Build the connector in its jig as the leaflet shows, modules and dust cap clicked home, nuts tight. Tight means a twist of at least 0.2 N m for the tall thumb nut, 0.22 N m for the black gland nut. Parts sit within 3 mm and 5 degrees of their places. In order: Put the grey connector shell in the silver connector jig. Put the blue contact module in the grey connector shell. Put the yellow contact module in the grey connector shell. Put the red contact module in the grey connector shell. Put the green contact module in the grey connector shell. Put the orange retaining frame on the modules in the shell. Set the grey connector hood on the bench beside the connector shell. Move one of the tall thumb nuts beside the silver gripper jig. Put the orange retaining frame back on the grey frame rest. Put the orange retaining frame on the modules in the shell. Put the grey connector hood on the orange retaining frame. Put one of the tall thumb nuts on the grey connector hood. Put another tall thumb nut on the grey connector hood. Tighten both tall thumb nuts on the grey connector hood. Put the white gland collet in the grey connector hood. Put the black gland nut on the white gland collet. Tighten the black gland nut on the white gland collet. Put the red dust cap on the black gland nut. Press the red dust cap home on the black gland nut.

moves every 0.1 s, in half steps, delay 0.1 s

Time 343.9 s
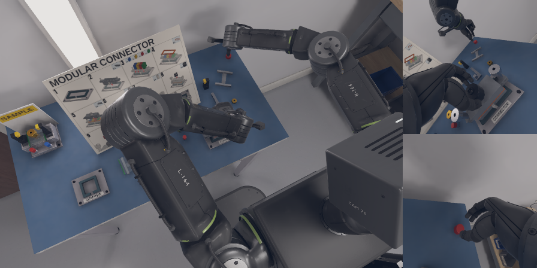C569 R534703418500600500530500596029t513519605i520560606m506560605r492534555l482533550e587631356 L524690335501600500531500405041t512488605i520434605m505434606r491467554l482467549e473599292

L504500495499366502500t500496500i500504500m500504500r500499501l500501501e614486550
L504498495499366502500t500495500i500505500m500505500e609488540
L504498495499378502500t500495500i500505500m500505500e592492528
L502498494499418502500t500499500i500501500m500501500
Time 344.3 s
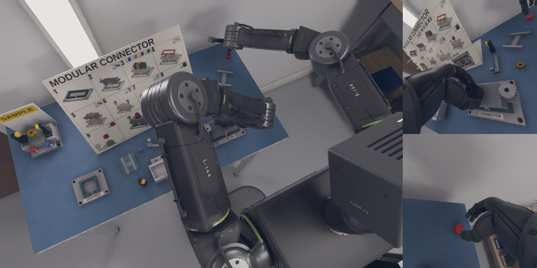C569 R535703418500600500530500596029t513519605i520560606m506560605r492534555l482533550e587631356 L525690334501600500589499454035t512485605i520438605m505437606r491466555l482467550e489599301

L501498496499458502500t501495499i500502500m500502499
Lt502487497i499505499m500505498r500500498l501499498
Lt502481495i499509498m500508497
Lr500500497
